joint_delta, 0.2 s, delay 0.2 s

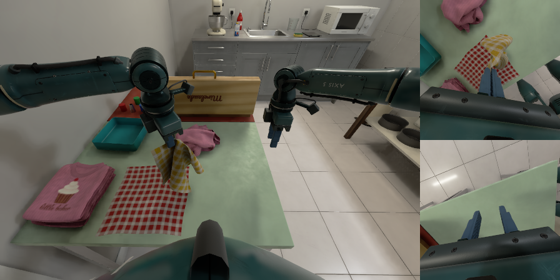R joints 101 35 -112 79 -76 81 -43, 527 -218 963, -9 -2 -100, -99 12 8, 39. L joints 98 35 -90 110 89 -91 19, 441 113 1035, 15 2 -99, -82 -56 -13, 2. Torso joints 416. Base. Head 0 43. Camera 112 0 1349, 73 0 -68, 0 -100 0

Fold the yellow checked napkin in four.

L494579502458454531232498 B500500500
